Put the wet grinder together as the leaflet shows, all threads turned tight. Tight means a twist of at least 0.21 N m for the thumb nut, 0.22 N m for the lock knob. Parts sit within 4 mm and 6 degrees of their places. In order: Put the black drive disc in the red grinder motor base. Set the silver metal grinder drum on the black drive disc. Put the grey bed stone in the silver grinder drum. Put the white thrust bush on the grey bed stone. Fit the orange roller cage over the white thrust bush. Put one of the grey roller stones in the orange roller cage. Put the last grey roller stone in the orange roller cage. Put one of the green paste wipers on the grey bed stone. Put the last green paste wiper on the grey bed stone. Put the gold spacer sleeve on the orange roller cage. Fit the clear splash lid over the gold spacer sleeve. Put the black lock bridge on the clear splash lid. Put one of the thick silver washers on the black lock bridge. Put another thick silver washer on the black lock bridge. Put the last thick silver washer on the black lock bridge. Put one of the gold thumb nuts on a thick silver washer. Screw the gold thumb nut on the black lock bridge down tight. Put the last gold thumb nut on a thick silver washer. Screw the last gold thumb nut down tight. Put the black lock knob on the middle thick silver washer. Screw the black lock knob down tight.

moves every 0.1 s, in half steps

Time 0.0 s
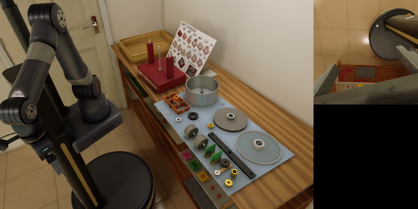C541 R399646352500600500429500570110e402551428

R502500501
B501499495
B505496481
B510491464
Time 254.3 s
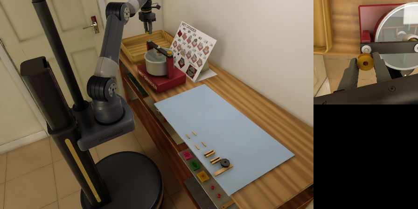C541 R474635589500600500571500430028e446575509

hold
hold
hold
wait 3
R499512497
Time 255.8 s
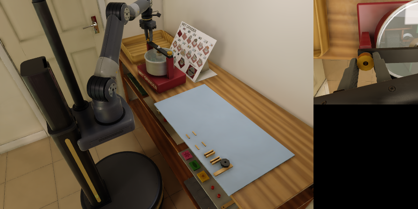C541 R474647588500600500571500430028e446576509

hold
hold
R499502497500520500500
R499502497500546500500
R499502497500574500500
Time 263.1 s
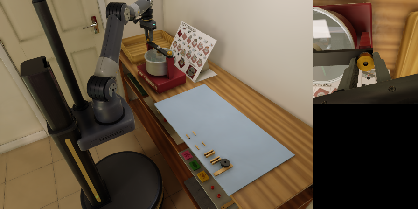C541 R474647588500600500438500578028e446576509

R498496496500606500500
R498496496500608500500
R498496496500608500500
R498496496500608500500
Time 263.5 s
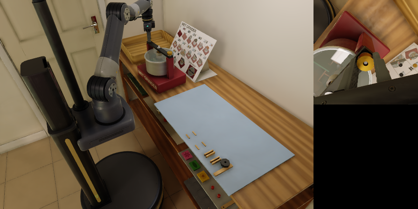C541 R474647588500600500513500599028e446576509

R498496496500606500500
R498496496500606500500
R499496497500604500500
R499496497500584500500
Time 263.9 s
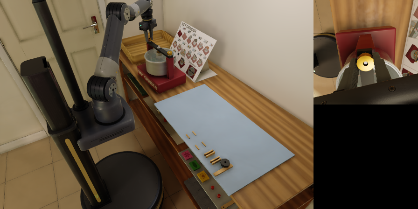C541 R474647588500600500580500560028e446576509

R499496497500562500500
R499496497500534500500
hold
hold
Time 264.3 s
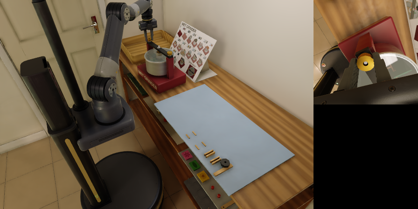C541 R474647588500600500594500534028e446576509

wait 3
R499494497
hold
hold
R499494497500478500510
R499494497500452500507
R499496497500424500500
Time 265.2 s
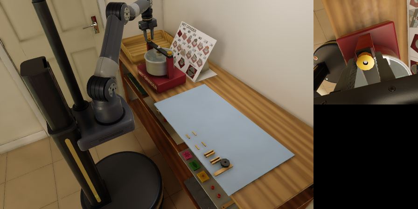C541 R474646588500600500583500556035e446575509

R499500497500402500500
R499500497500394500500
R499500497500394500500
R499498497500394500500
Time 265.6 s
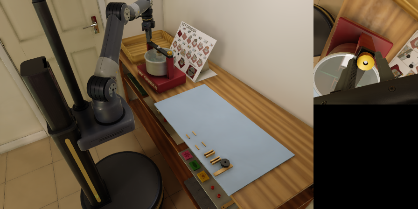C541 R474647588500600500518500598035e446576509

R499498497500394500500
R499498497500394500500
R499498497500392500500
R498498496500392500500
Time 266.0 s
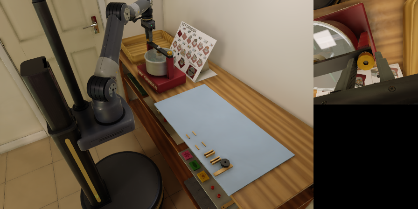C541 R474647588499600500441500581035e446576509

R498498496500394500500
R499498497500394500500
R501498498500394500500
R499500497500394500500
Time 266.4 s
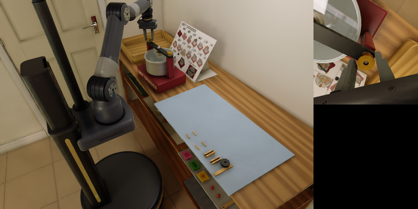C541 R474647588499600500401499514035e446576509

R499498497501392498500
R499498497501392498500
R499498497500392500500
R498498499500394500500
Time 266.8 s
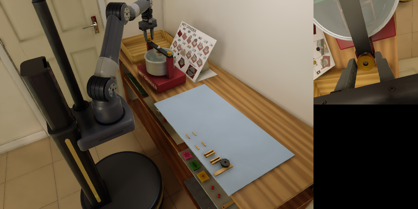C541 R474647588500600500422500438035e446576509

R498498499500392500500
R499498497500394500500
R499498497500394500500
R499498497500392500500
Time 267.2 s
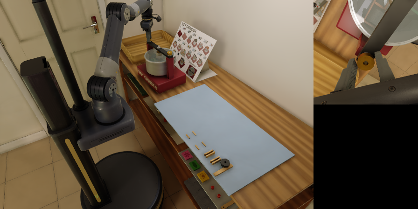C541 R474647588499600500491500400035e446576509

R499498497500396500500
R499498497500416500500
R499498497501442498465
R499498497501490498500
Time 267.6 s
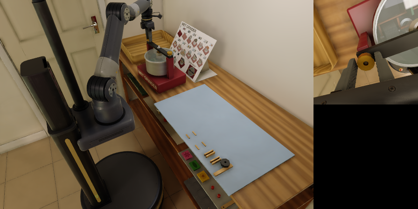C541 R474647588500600500543500410030e446576509

R499498497500536500500
R499498497500574500500
R499498497500598500500
R499498497500608500500
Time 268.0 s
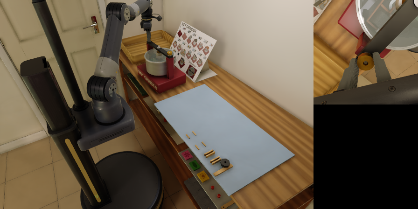C541 R474647588500600500485499401028e446576509

R499498497502610501500
R499498497500610500500
R499498497500610500500
R499498497500608500500
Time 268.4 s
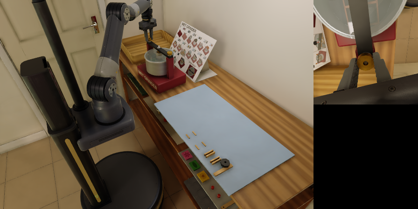C541 R474647588500600500417499444028e446576509

R499498497500608500500
R499498497500608500500
R499498497500610500500
R499498497501608498500
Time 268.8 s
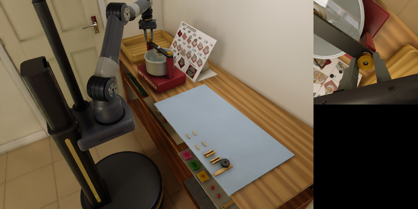C541 R474647588500600500403500522028e446576510

R499498497501608498500
R499498497500610500500
R499498497500608500500
R499498497500610500500
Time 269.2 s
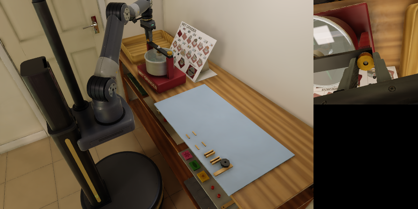C541 R474647588500600500450500586028e446576509

R499496497500610500500
R499496497500610500500
R499496497501608498500
R499496497501608498500
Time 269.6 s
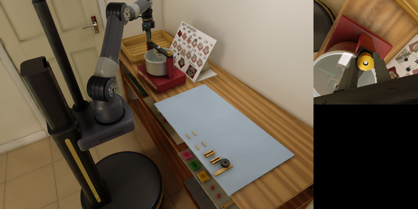C541 R474647588500600500529500596028e446576509

R499496497500608500500
R499496497502610501500
R499496497500608500500
R499496497500586500500
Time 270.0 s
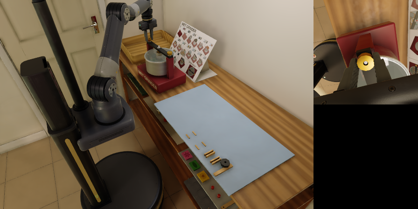C541 R474647588500600500589501546028e446576509

R499496497501558498510
R499496497501512498507
R499496497500464500500
R499500497500424500500
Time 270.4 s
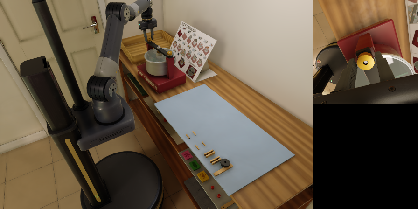C541 R474647588500600500587500550035e446576509

R499500497500400500500
R499498497500394500500
R499498497500392500500
R499498497500390500500
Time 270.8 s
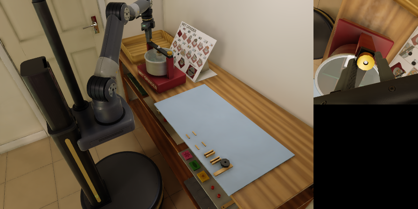C541 R474647588500600500524500597035e446576509

R499498497500390500500
R499498497500392500500
R499498497500390500500
R499498497500390500500
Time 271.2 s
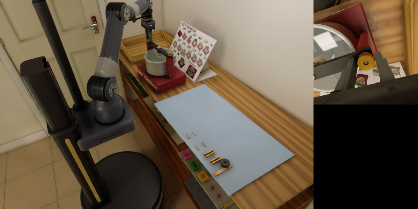C541 R474647588500600500445500583035e446575509

R499498497500390500500
R499498497500390500500
R499498497500390500500
R499498497500390500500
